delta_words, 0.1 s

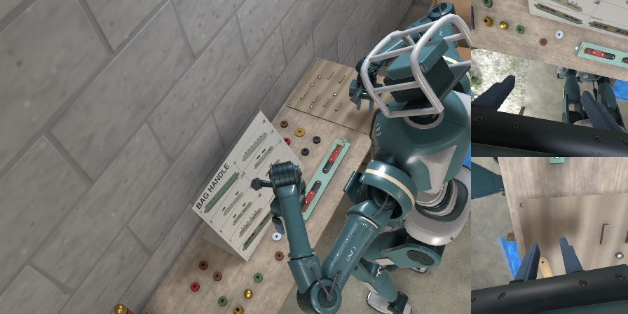R 224 1439 1163, -1 100 -1, -92 0 39, 34. L -69 1200 620, 0 100 0, 54 0 84, 110. Base. Camera 1493, -16 81 56, 98 19 0

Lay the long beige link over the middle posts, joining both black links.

R right 31 away 41 tipaway 1 ccw 2 L right 0 B500500500
